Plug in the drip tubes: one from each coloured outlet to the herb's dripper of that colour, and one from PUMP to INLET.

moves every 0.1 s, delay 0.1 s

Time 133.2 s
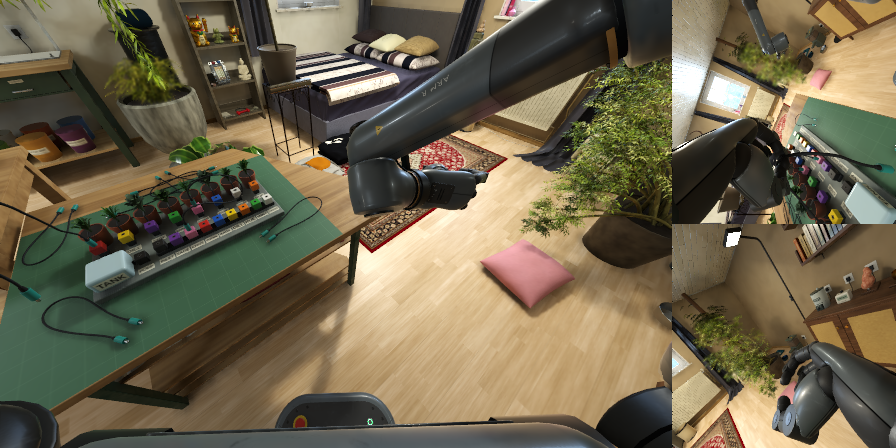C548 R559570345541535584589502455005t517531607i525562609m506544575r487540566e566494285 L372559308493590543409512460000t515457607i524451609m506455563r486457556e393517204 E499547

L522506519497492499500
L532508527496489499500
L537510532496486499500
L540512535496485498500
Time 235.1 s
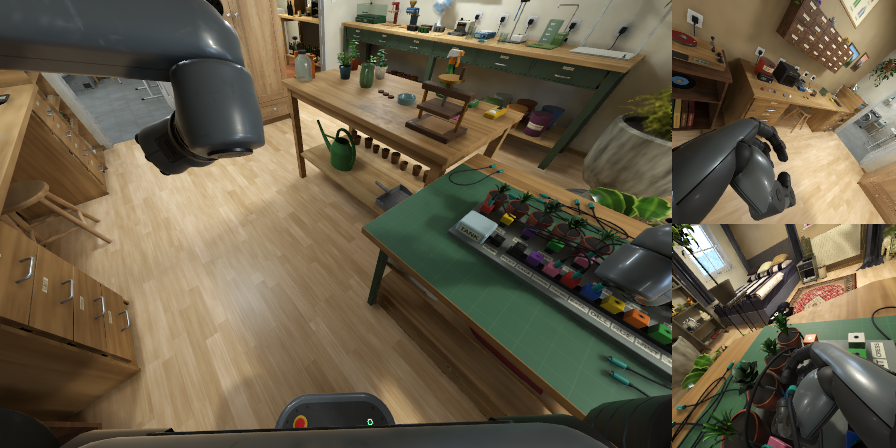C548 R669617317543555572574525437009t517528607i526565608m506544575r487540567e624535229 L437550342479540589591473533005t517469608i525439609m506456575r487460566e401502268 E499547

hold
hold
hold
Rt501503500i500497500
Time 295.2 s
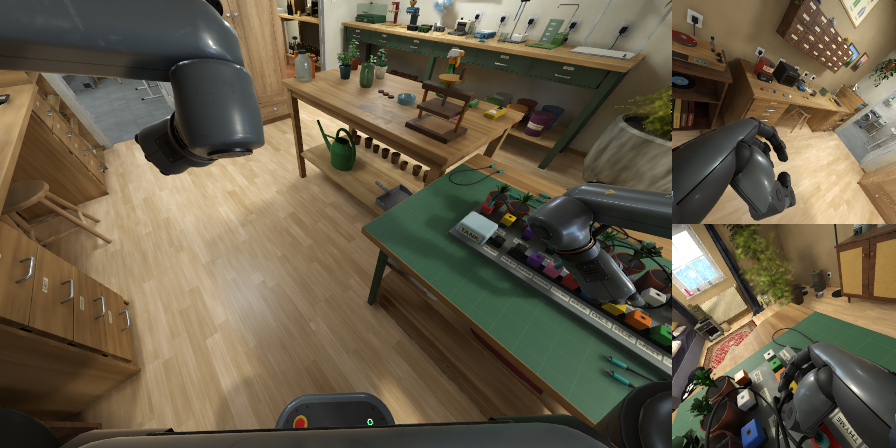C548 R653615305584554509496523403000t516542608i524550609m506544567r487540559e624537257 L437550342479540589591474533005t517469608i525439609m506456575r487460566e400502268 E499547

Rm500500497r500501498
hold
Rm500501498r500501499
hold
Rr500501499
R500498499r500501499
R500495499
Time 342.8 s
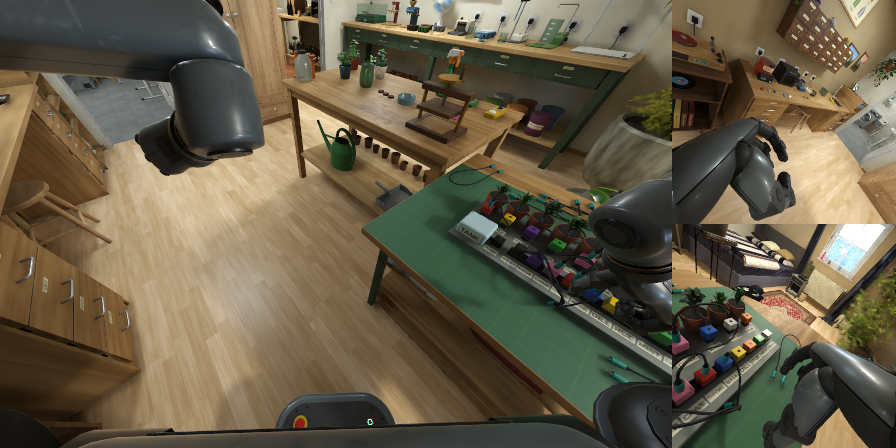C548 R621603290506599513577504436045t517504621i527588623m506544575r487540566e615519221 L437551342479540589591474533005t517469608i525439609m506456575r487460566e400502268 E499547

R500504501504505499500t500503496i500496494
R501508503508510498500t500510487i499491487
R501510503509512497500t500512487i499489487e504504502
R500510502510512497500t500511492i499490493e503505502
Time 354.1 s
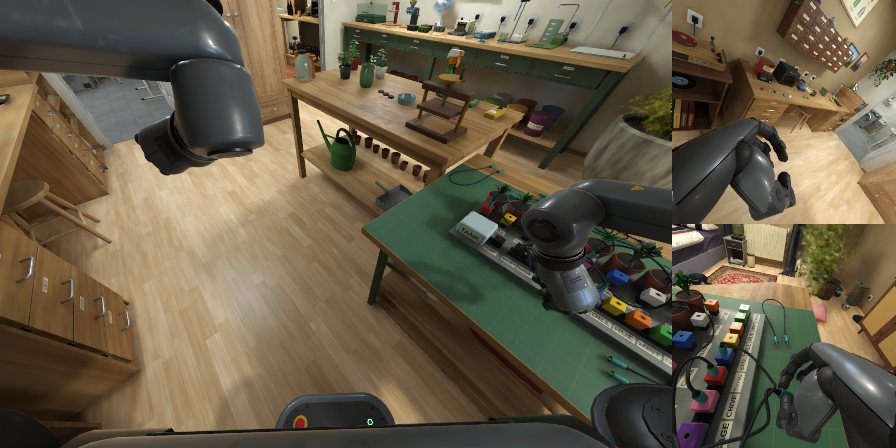C548 R615617303527591532533522408000t514535608i525555610m506545563r486543556e624531242 L437550342479540589591474533005t517469608i525439609m506456575r487460566e400502268 E499547

R493495507503503502500
R491493510503505503500
R490493511503506504500
R489494511503506504500
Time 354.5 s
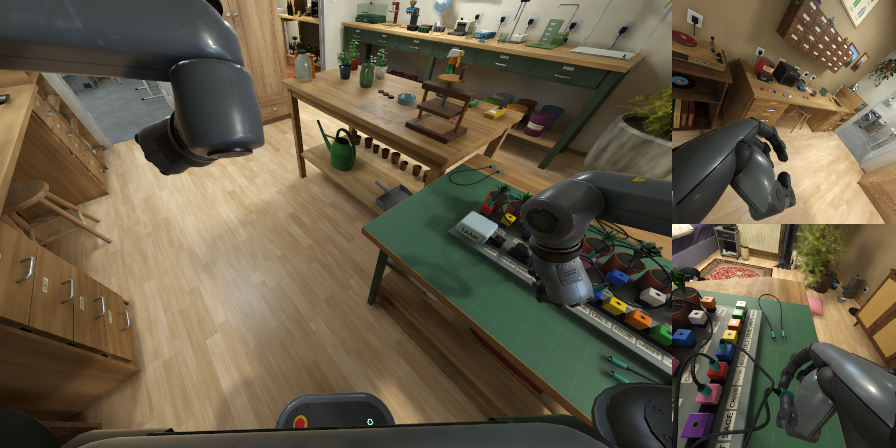C548 R611614307526590534525528407000t514535608i525555610m506545563r486543556e624532244 L437550342479540589591474533005t517469608i525439609m506456575r487460566e400502268 E499547

R489495511503506504500
R488496511503506505500
R488497511503506504500
R487499510504505504500i499485489
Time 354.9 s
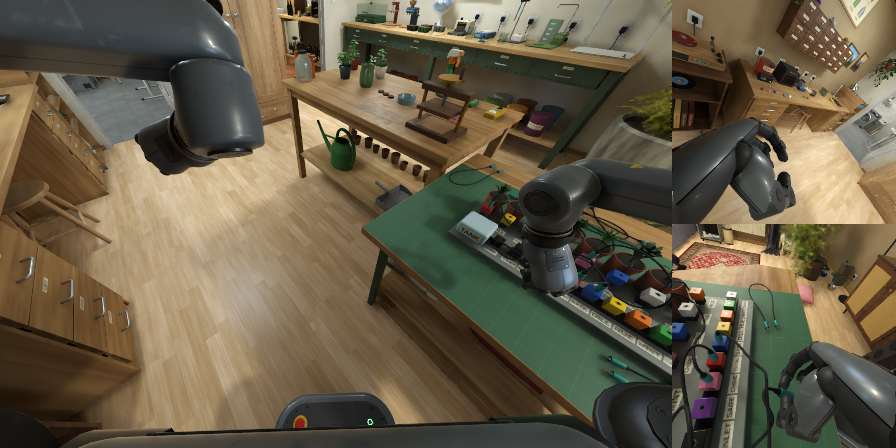C548 R606613312523590536515533407000t514535607i525555610m506545563r486543556e624534247 L437550342479540589591474533005t517469608i525439609m506456575r487460566e400502268 E499547

R487500510504505504500
R488500509503504503500
R489501507502503503500
R493501504501502502500
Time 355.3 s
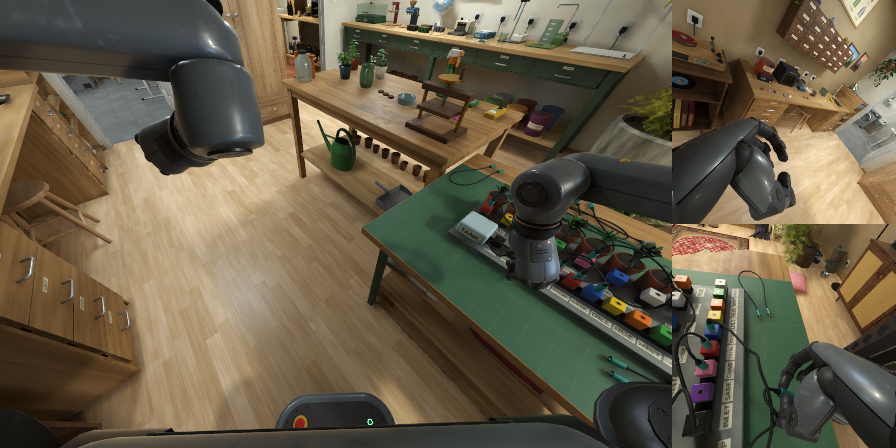C548 R601613316521590539507538408000t514535608i525555610m506545563r486543556e624535250 L437550342479540589591474533005t517469608i525439609m506456575r487460566e400502268 E499547

hold
hold
hold
R494500504497500503500
R486500509493501506500e499507519
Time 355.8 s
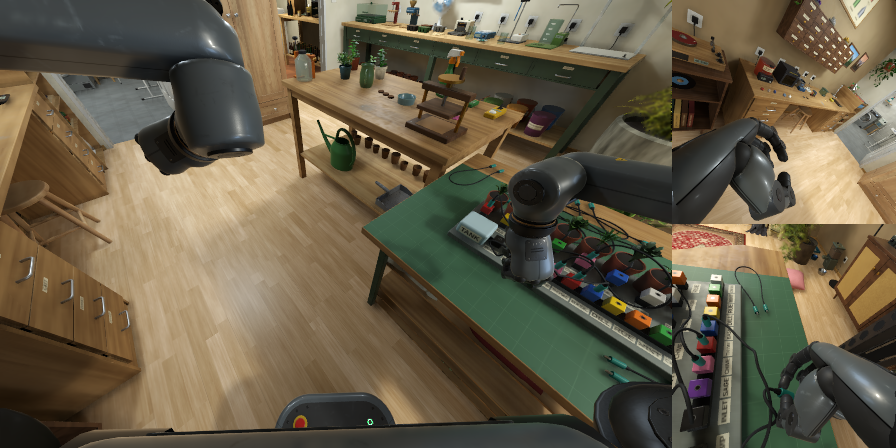C548 R600613317520590538506538408000t514535608i525555610m506545563r486543556e624537252 L437550342479540589591474533005t517469608i525439609m506456575r487460566e400502268 E499547

R479500515492502508500
R476500517492502509500
R474501517491502510500
R473500518491502511500
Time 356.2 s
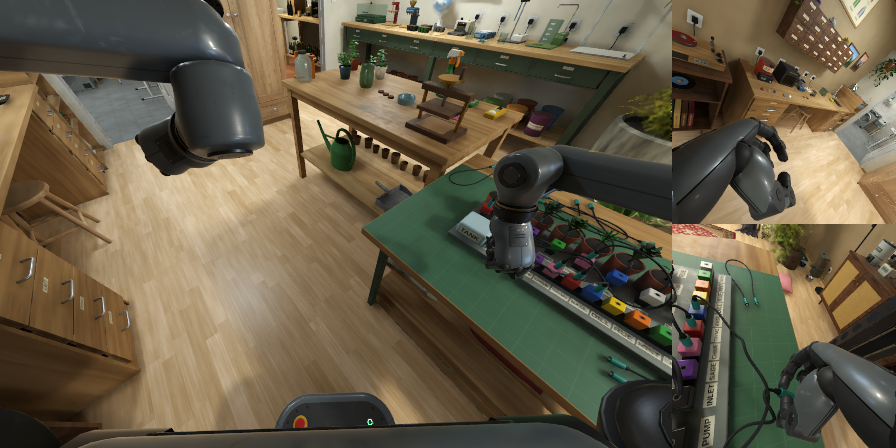C548 R590614323509596526499527404000t514535608i525555610m506545563r486543556e623543264 L437551342479540589591474533005t517469608i525439609m506456575r487460566e401502268 E499547

R474500517491502511500
R476500516492502511500
R478500515492503511500
R480500514493503511500
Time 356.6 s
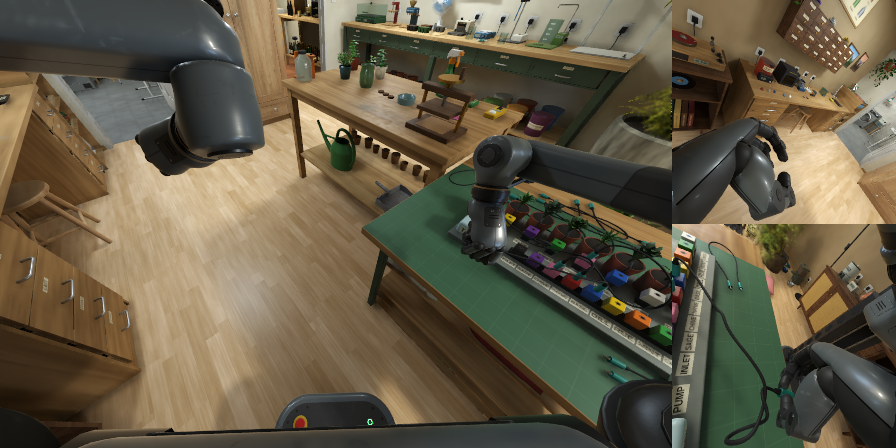C548 R579614329493599513492513401000t514535607i525555610m506545563r486543556e618549275 L437551342479540589591474533005t517469608i525439609m506456575r487460566e400502268 E499547

R482500512494503511500
R484501510494502509500
R486501509496502507500
R487500508497502505500
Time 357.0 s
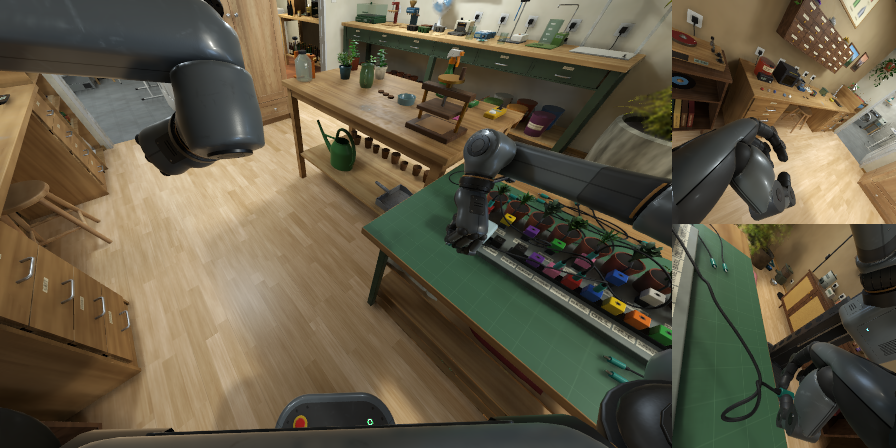C548 R571614334479598504487501401000t514535607i525555610m506545563r486543556e615554282 L437551342479540589591474533005t517469608i525439609m506456575r487460566e400502268 E499547

R489500507498501504500
R490500506499500503500
R494500504
hold
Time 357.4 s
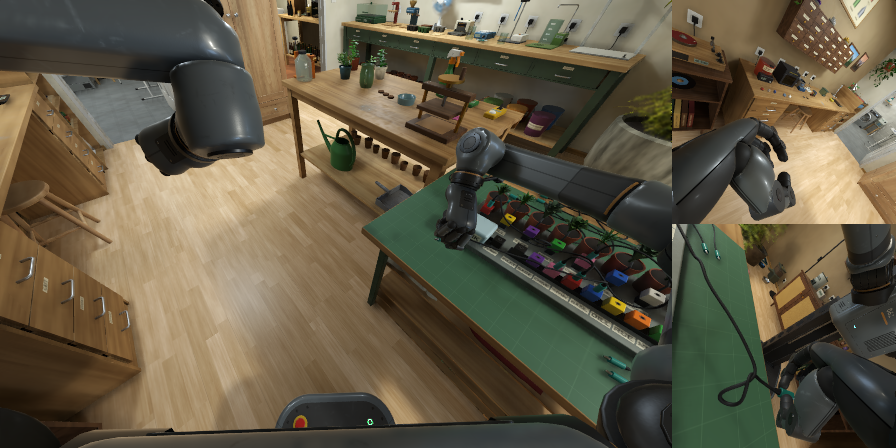C548 R566614337474596502485498401000t514535607i525555610m506545563r486543556e612556285 L437551342479540589591474533005t517469608i525439609m506456575r487460566e400502268 E499547

hold
hold
R503506493498502501500
R507513485497503502500
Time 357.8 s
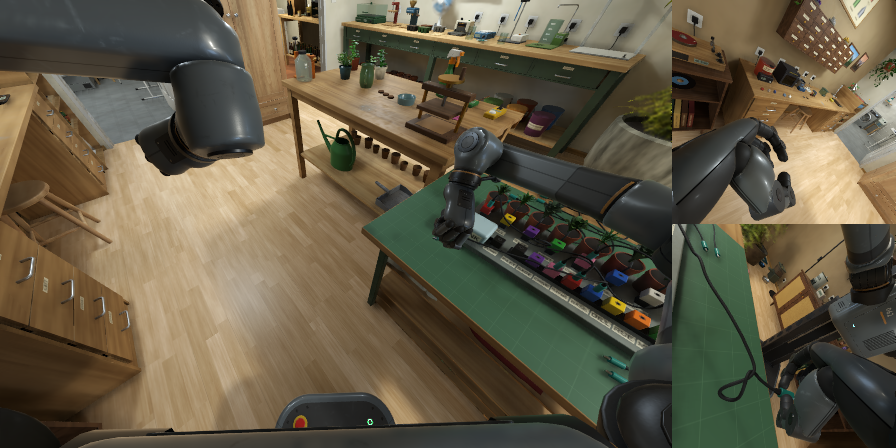C548 R566615336473596501484497401000t514535607i525555610m506545563r486543556e613556284 L437551342479540589591474533005t517469608i525439609m506456575r487460566e401502268 E499547

R510520482497503502500
R509525483497503502500
R507528486497502502500
R505527490498501502500
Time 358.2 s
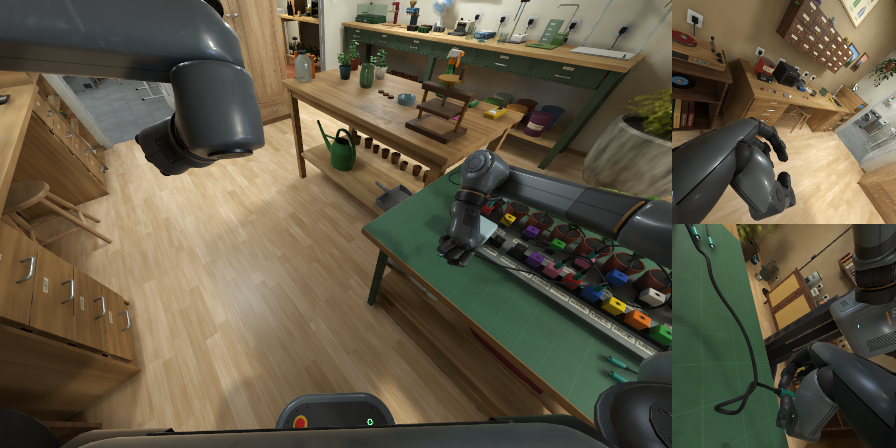C548 R570626329470595498480492402000t514535607i525555610m506545563r486543556e616559279 L437551342479540589591474533005t517469608i525439609m506456575r487460566e400502268 E499547

R502523495499501501500
R500518499e498503503
R500512500e498501503
R500507500
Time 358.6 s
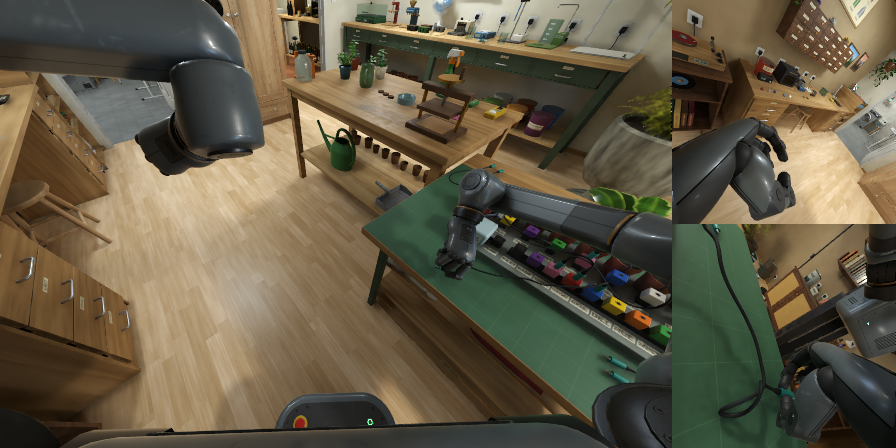C548 R570633328469595497480491403000t514535607i525555610m506545563r486543556e616561279 L437550342479540589591474533005t517469608i525439609m506456575r487460566e400502268 E499547

R500504500
hold
hold
hold
Rt502508497i499492495
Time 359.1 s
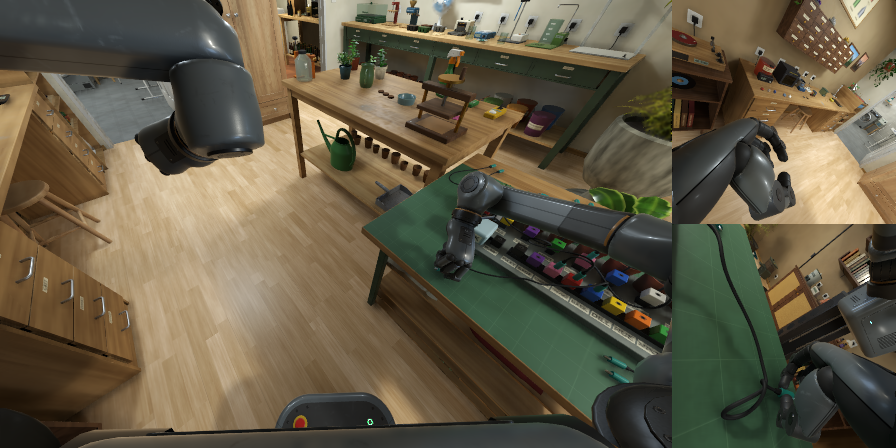C548 R571635328469595498480491403000t514535607i525555610m506545563r486543556e616562279 L437550342479540589591474533005t517469608i525439609m506456575r487460566e400502268 E499547

Rt500501500i500499500
Rt500499500i500501500
Rt500498500i500502500
Rt500497499i500502499
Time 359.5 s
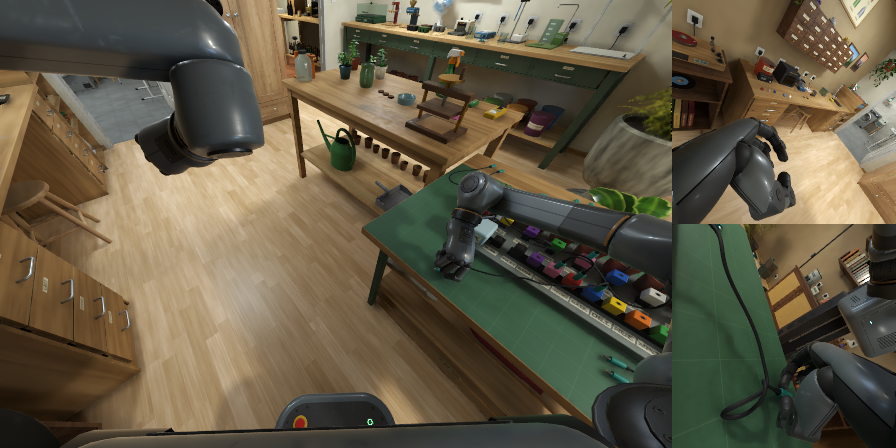C548 R571635328469595498480491403000t514534608i525556611m506545563r486543556e616562279 L437550342479540589591474533005t517469608i525439609m506456575r487460566e400502268 E499547

Rt500497500i500503500
Rt502492501i501509499m500499505r500499504
Rt503495500m500498507r500498506
Rm500499507r500498508
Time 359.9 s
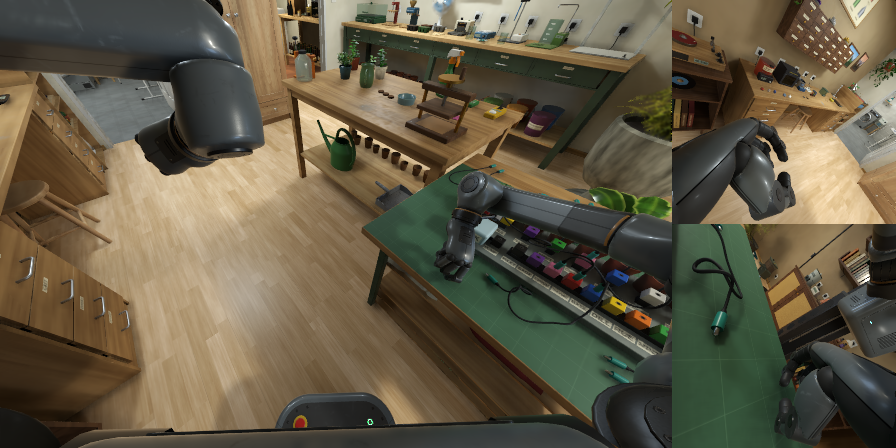C548 R571635328469595498480491403010t515527608i525564610m506543567r487541560e616562279 L437550342479540589591474533005t517469608i525439609m506456575r487460566e400502268 E499547

Rm500500506
Rm500501505r500500504
Rr500500502
hold
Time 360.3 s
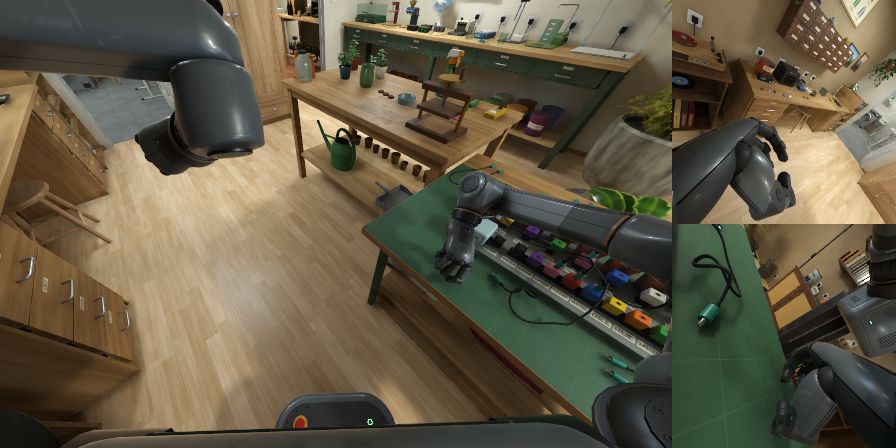C548 R571635328469595498480491403011t517527607i526566609m506544574r487540566e616562279 L437550342479540589591474533005t517469608i525439609m506456575r487460566e400502268 E499547

Rt501500500i500499499
R500497499
R500491499
R500487500500500503500
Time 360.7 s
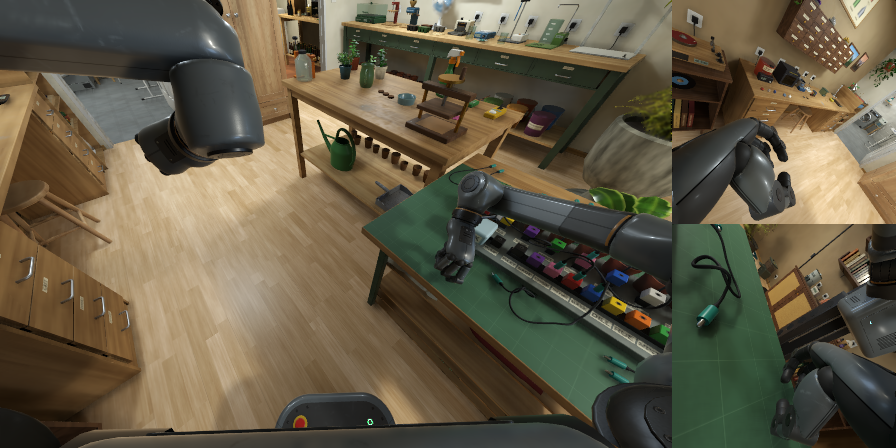C548 R571633327469595498480491403011t517527607i526565608m506544575r487540566e616561279 L437550342479540589591474533005t517469608i525439609m506456575r487460566e400502268 E499547

R501486500500500508500
R501486500499500512500
R501486500499500513500
R501487500499500513500
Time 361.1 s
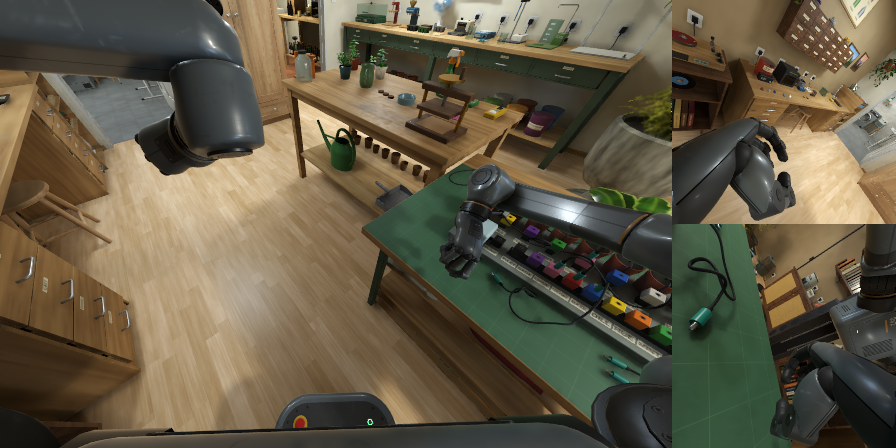C548 R570627328455589497481487403011t517527607i526565608m506544575r487540566e618560277 L437550342479540589591474533005t517469608i525439609m506456575r487460566e400502268 E499547

R500487500499500512500
R500490500499500509500
R500495500500500505500
hold
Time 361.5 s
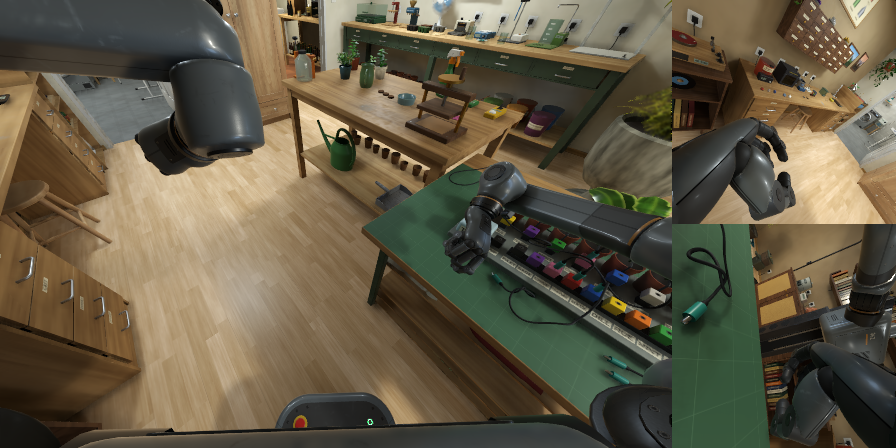C548 R570622328443582496483484403011t517527607i526565608m506544575r487540566e618561275 L437550342479540589591474533005t517469608i525439609m506456575r487460566e400502268 E499547

hold
hold
R504499499500504500500t500502500i500499500
R508497498500509500500t500504499i500497499
R511495497500514500500t500502500i500499500
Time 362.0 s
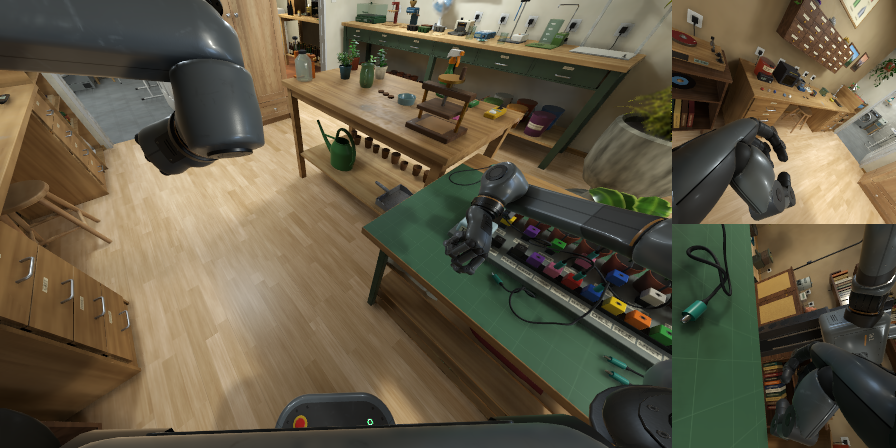C548 R571622327443582499479484403010t517528607i526564608m506544575r487540566e620560272 L437551342479540589591474533005t517469608i525439609m506456575r487460566e401502268 E499547

R512494496499516500500t500501500i500499500
R513494497500517500500t501506498i500494498m500500498r500500498
R513494497500517501500t500500501i500500501m500500501r500500501
R513494497500517501500t500503499i500496499m500500499r500500499
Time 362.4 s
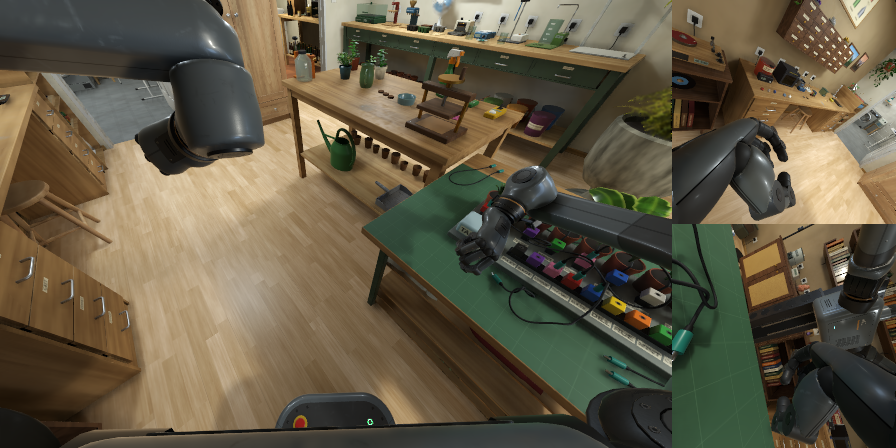C548 R577619327445582513456484411003t518532606i525560607m506544574r487540565e624554263 L437550342479540589591474533005t517469608i525439609m506456575r487460566e400502268 E499547

R513495497500517500500t499498501i500502501m500500501r500500501
R513495496500517500500i500501501
R512496496500517501500r500500501
R513497497500517501500
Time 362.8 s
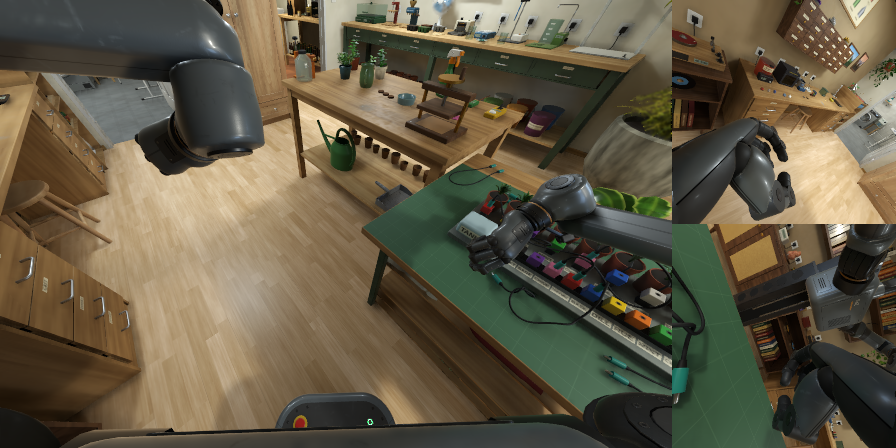C548 R583617326450582526435484426005t517531607i525561609m506544575r487540566e626547253 L437550342479540589591474533005t517469608i525439609m506456575r487460566e400502268 E499547

R514498497501518500500
R513498497501517500500
R512499497500517501500
R512500497500517501500
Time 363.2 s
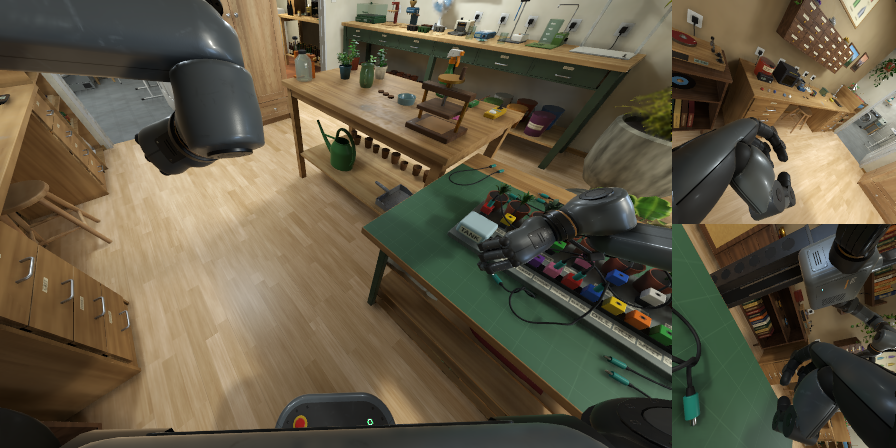C548 R589616325458582539418484445006t517531607i525562609m506544575r487540567e626538245 L437550342479540589591474533005t517469608i525439609m506456575r487460566e400502268 E499547

R513500497501517501500
R513500497501517500500
R513501497500518500500
R513501497500518500500
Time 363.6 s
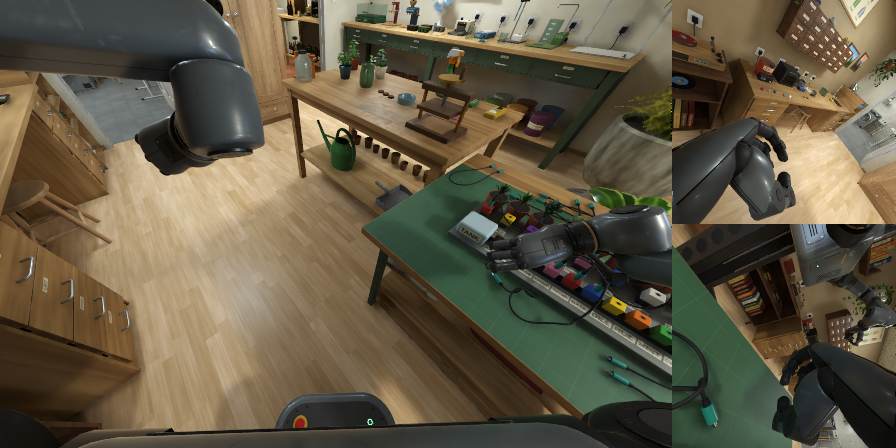C548 R595616324469581549407484468006t517531607i525562609m506544575r487540567e623530239 L437550342479540589591474533005t517469608i525439609m506456575r487460566e400502268 E499547

R513501497501517500500
R513502497501517500500
R513502497501516500500
R511502498500514500500
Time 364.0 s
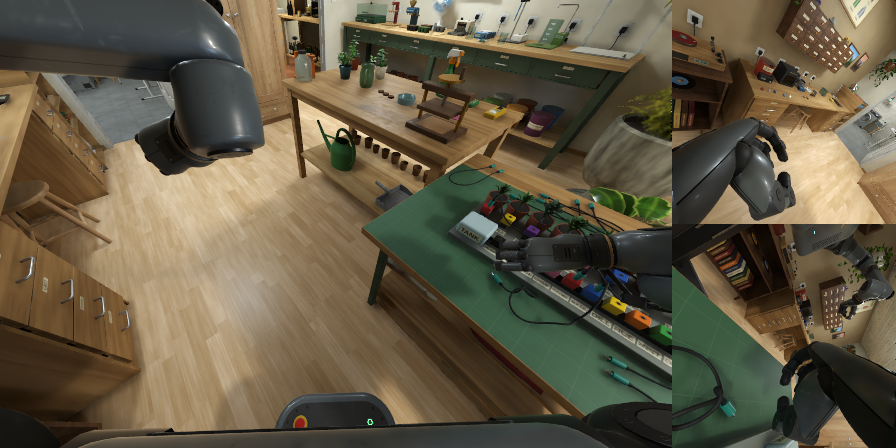C548 R602617323483581556402484493006t517531607i525562609m506544575r487540567e620523235 L437550342479540589591474533005t517469608i525439609m506456575r487460566e400502268 E499547

R508501498500511500500
R504501499500506500500
R502500500
hold
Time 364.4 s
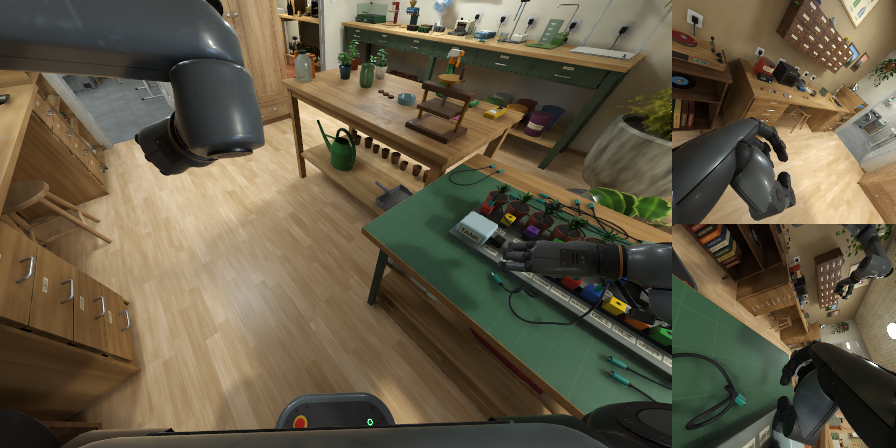C548 R605618322491581558401484506006t517531607i525562609m506544575r487540567e619521233 L437550342479540589591474533005t517469608i525439609m506456575r487460566e401502268 E499547

hold
R502511499497503500500
R505523498494506500500
R504529498496505500500
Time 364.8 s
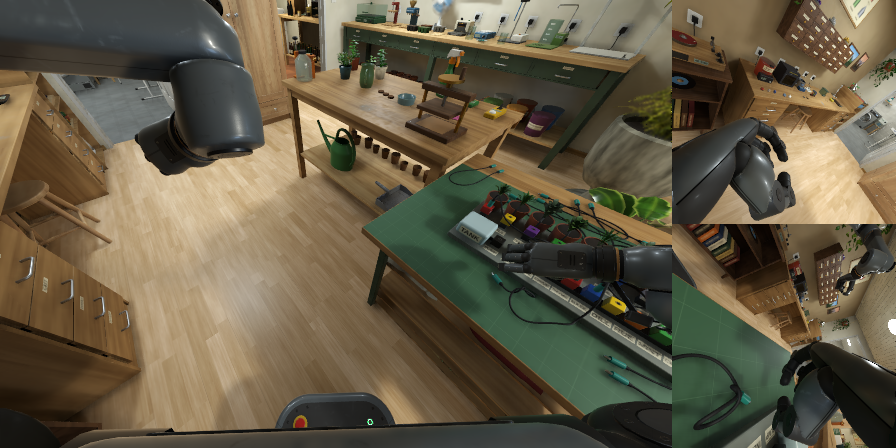C548 R606622321493583555402484511006t517531607i525562609m506544575r487540567e620523234 L437550342479540589591473533005t517469608i525439609m506456575r487460566e401502268 E499547

R502530500
R501526500
R500520500
R500513500
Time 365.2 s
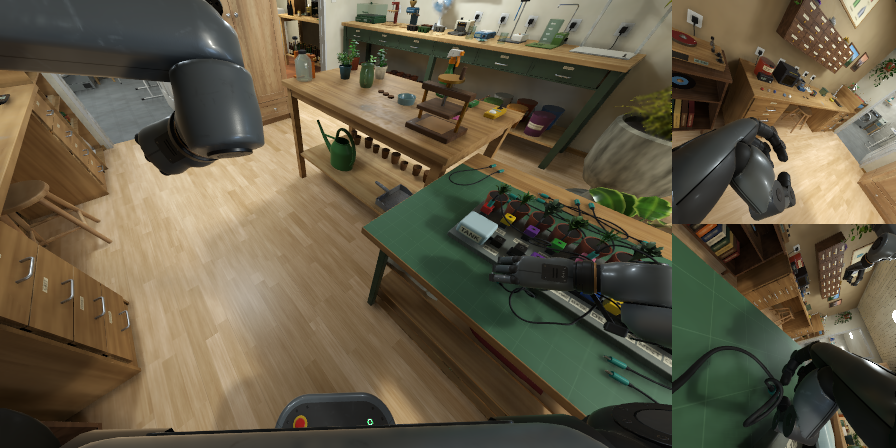C548 R607634321494584554402484513005t517531607i525562609m506544575r487540567e623530238 L437550342479540589591474533005t517469608i525439609m506456575r487460566e400502268 E499547

R500509500
R500505500
hold
R500501500
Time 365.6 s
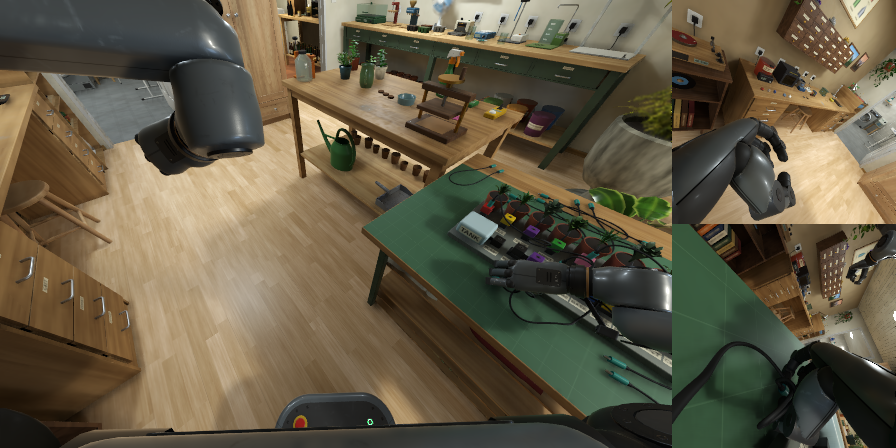C548 R607636321494584554402485513005t517531607i525562609m506544575r487540567e624532239 L437550342479540589591473533005t517469608i525439609m506456575r487460566e401502268 E499547

hold
Rt501503501i500497500
R499500500t501505500i500495500
R498499501
Rt500501500
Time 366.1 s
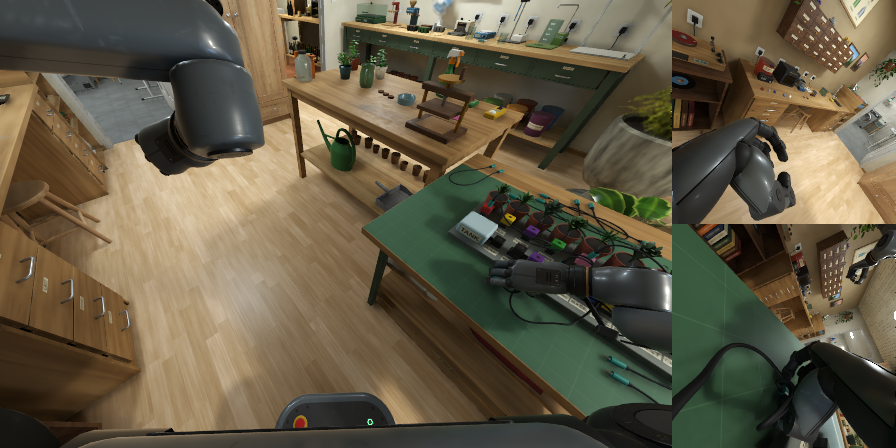C548 R606636321494584554402485513001t517534608i525558609m506544575r487540567e624531239 L437551342479540589591474533005t517469608i525439609m506456575r487460566e401502268 E499547

Rt501505498i500495497m500500499r500500499
Rt501510495i499490494m500500497r500500497
Rt501507497i499493496
Rm500500497r500500497
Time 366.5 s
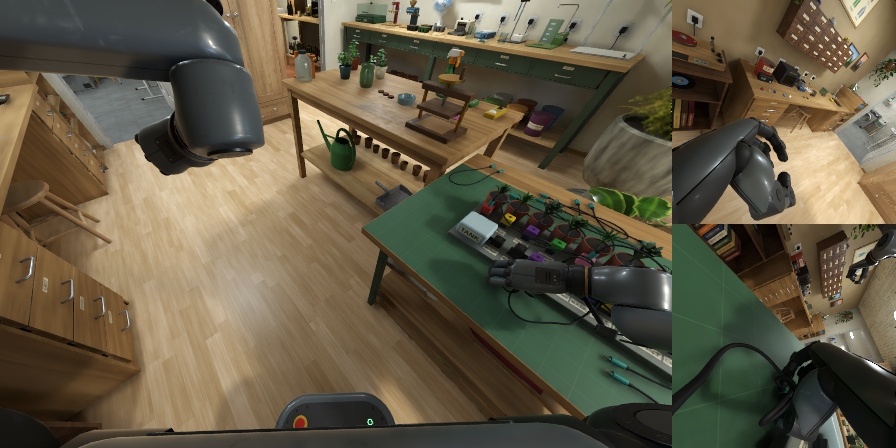C548 R606636321494584554402485513000t517535606i525558609m506544572r487540564e624531238 L437550342479540589591474533005t517469608i525439609m506456575r487460566e400502268 E499547

Rm500500497r500500497
R500498500m500500497r500500497
R500486500m500500497r500500497
R500475499500499499500
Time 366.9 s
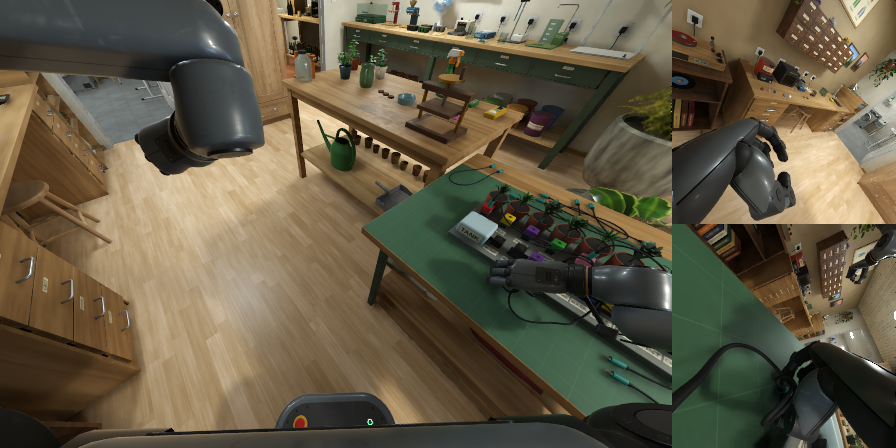C548 R606635321494584554402485513000t517536607i525558609m506544569r487540561e624531238 L437550342479540589591474533005t517469608i525439609m506456575r487460566e400502268 E499547

R501474497500494495500m500500497r500501497
R504480495501489491500
R506485494502486490500m500500497r500501498
R506487494501485489500
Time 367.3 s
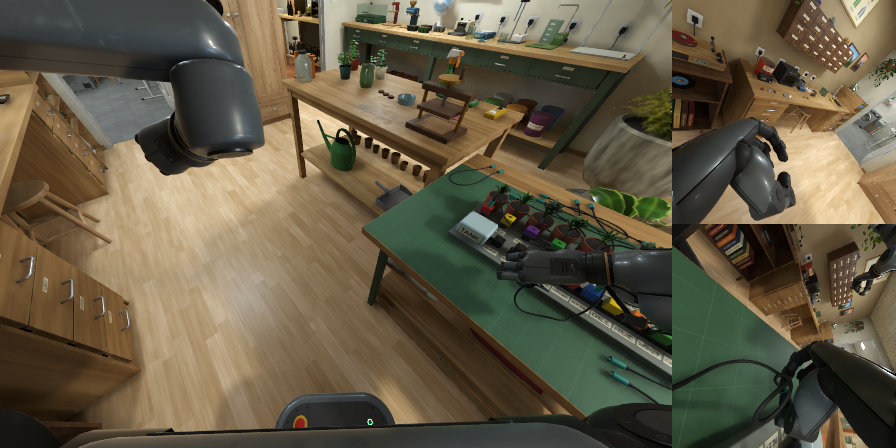C548 R608624320496583555400496499000t517536607i525558609m506544565r487541558e620523235 L437550342479540589591474533005t517469608i525439609m506456575r487460566e401502268 E499547

R507487493500485488500
R507486493500485488500m500501499r500501499e495492495
R507486493500485488500
R509486494499486488500t502507497i500492495
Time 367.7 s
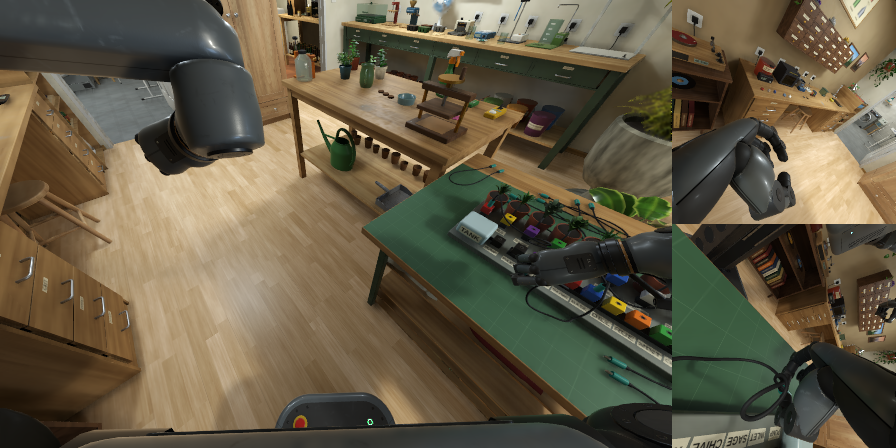C548 R611618317499584555404514477000t517536607i525558609m506545564r486542556e618519233 L437550342479540589591474533005t517469608i525439609m506456575r487460566e401502268 E499547

R509487493499486488500t501506498i499493496
R509487493498486488500
R510487493498487488500
R511488494498487487500i499492495
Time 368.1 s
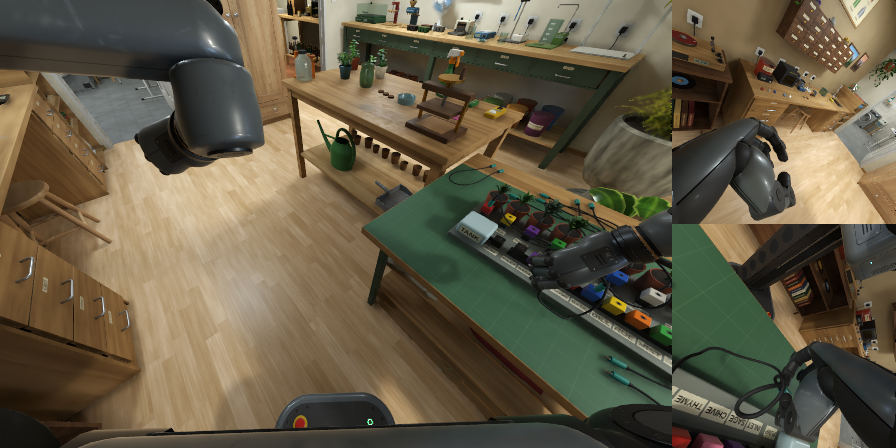C548 R615612314503585553415530457000t516536606i525558609m506545564r486543556e614514232 L437550342479540589591474533005t517469608i525439609m506456575r487460566e401502268 E499547

R511489494497487486500t502506498i499493496
R511490494496488487500
R511490494496488487500i499492496
R512490493496488486500
